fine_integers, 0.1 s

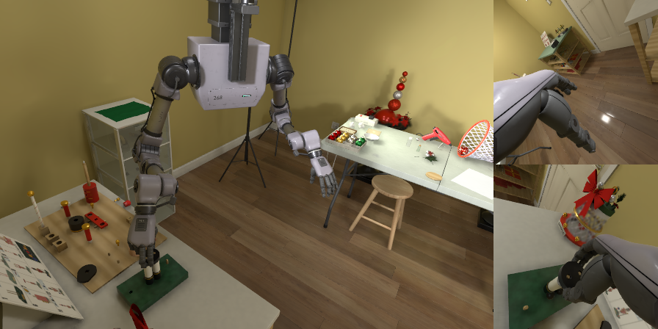R 448 -403 145, 0 0 -100, 94 -33 0, 51, tips 14 13 124, 23 78 125, 5 79 125, -12 43 56, -28 40 51. L 306 344 152, 10 12 -99, -99 6 -9, 96, tips 15 12 123, 26 -105 124, 5 -106 125, -16 -106 122, -40 -102 103. Base. Camera 1152 -432 898, -77 37 -51, 39 92 7
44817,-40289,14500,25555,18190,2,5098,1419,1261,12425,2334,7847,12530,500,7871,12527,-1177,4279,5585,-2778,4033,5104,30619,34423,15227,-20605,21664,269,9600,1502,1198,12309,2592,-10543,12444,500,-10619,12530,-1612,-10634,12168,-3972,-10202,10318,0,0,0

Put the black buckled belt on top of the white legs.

44809,-40271,14000,25574,18372,42,3613,1597,3387,12124,2244,6756,12437,500,6871,12312,-1166,4283,5577,-2739,3961,5066,30626,34427,15233,-20605,21664,267,9600,1500,1194,12310,2592,-10540,12445,500,-10616,12531,-1612,-10633,12168,-3972,-10201,10319,-2,-2,0
